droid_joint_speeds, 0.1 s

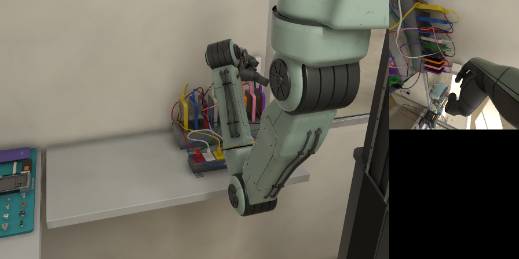R joints 74 22 125 -38 -90 -51, 64 -574 1114, -80 -32 -50, 39 -92 -4, 21, tips 22 29 128, 22 84 130, 8 53 89, -14 49 79. Torso joints 632. Camera 285 672 1612, -2 -88 -47, -100 2 -1

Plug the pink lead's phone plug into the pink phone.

[0.40, -0.33, 0.70, 0.81, -0.23, -0.37, 0.82, 0.000, 0.000, 0.000, 0.000, 0.000, 0.000, 0.000, 0.000, 0.000, 0.000, 0.000, 0.000, 0.000]
